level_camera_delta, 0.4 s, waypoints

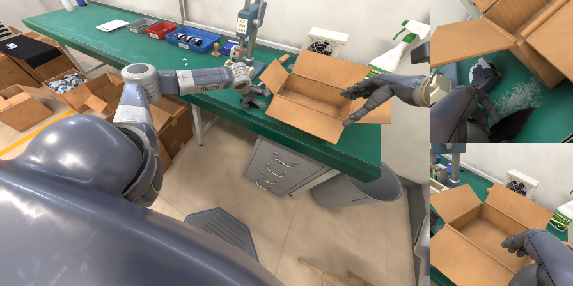R 367 277 303, -27 94 19, 38 -8 92, 96, tips 15 -12 123, 21 106 124, 4 106 125, -13 107 122, -28 104 102. L 166 480 544, 3 100 5, -61 5 -79, 15, tips 18 -25 106, 17 -66 107, 6 -44 66, -10 -41 60, -21 -40 54. Camera 479, 0 83 55, 100 0 0

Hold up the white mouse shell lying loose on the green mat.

R500500500500500500500 L497501500499541500497t499499500i501504499m500500500r499499499l500500501
